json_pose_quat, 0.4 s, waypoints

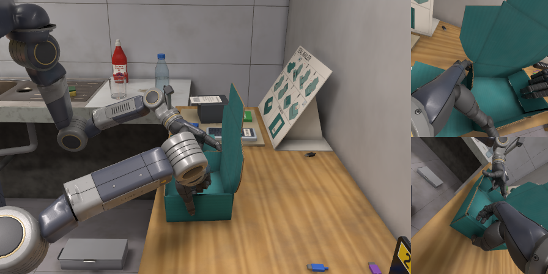R 521 -96 841, 15 13 -98, -8 99 12, 36, tips 15 24 124, 23 75 125, 6 75 124, -10 41 63, -21 39 57. L 521 105 851, 3 -84 -54, -98 -12 14, 96, tips 20 38 105, 21 -134 104, 4 -132 107, -10 -38 59, -20 -35 57. Base. Camera 549 -839 1335, 0 92 -40, 100 0 1
{"right": {"position": [0.521, -0.096, 0.841], "rotation": [0.077, -0.034, 0.994, 0.065], "gripper": 0.036, "thumb": [0.015, 0.024, 0.124], "index": [0.023, 0.075, 0.125], "middle": [0.006, 0.075, 0.124], "ring": [-0.010, 0.041, 0.063], "little": [-0.021, 0.039, 0.057]}, "left": {"position": [0.521, 0.105, 0.851], "rotation": [0.361, 0.677, -0.557, 0.317], "gripper": 0.096, "thumb": [0.020, 0.038, 0.105], "index": [0.021, -0.134, 0.104], "middle": [0.004, -0.132, 0.107], "ring": [-0.010, -0.038, 0.059], "little": [-0.020, -0.035, 0.057]}, "base": [0.000, 0.000, 0.000]}

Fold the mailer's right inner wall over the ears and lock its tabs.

{"right": {"position": [0.522, -0.097, 0.837], "rotation": [0.085, -0.036, 0.996, 0.004], "gripper": 0.028, "thumb": [0.015, 0.028, 0.123], "index": [0.023, 0.070, 0.125], "middle": [0.006, 0.072, 0.124], "ring": [-0.010, 0.041, 0.064]}, "left": {"position": [0.521, 0.104, 0.847], "rotation": [0.359, 0.676, -0.559, 0.318], "thumb": [0.015, 0.037, 0.106], "index": [0.020, -0.131, 0.106], "middle": [0.004, -0.130, 0.108], "ring": [-0.010, -0.038, 0.058], "little": [-0.019, -0.035, 0.056]}, "base": [0.000, 0.000, -0.001]}
